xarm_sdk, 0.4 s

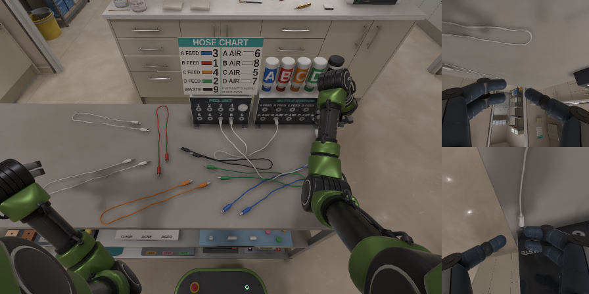R 665 -422 931, 16 -4 -99, 19 98 -1, 26, tips 0 -22 130, 12 21 131, -12 21 131. L 413 583 1009, 62 32 -72, -41 91 5, 27, tips 0 22 129, 12 -21 131, -12 -21 131. Base. Head 0 54. Camera 107 1 1565, 58 0 -82, 0 -100 0
right.set_servo_cartesian([665.3, -422.1, 931.1, -179.6, 9.6, 168.9])
right.set_gripper_position(176)
right.move_thumb(0.0, -22.0, 129.6)
right.move_index(11.5, 21.1, 130.8)
right.move_middle(-11.5, 21.1, 130.8)
left.set_servo_cartesian([412.7, 582.8, 1008.8, 175.7, 43.8, -158.9])
left.set_gripper_position(179)
left.move_thumb(0.0, 22.5, 129.3)
left.move_index(11.5, -21.3, 130.8)
left.move_middle(-11.5, -21.2, 130.7)
base.move(0.0, 0.0, 0.0)
head.move(-0.1, 54.5)

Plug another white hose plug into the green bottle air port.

right.set_servo_cartesian([678.0, -412.1, 885.1, -180.0, 5.9, 170.4])
right.move_thumb(0.0, -22.4, 129.5)
right.move_index(11.5, 21.7, 130.7)
right.move_middle(-11.5, 21.7, 130.7)
left.set_servo_cartesian([411.8, 582.4, 1009.3, 175.7, 43.9, -158.9])
left.set_gripper_position(183)
left.move_thumb(0.0, 22.7, 129.7)
left.move_index(11.5, -21.9, 130.3)
left.move_middle(-11.5, -21.9, 130.2)
head.move(0.1, 54.5)
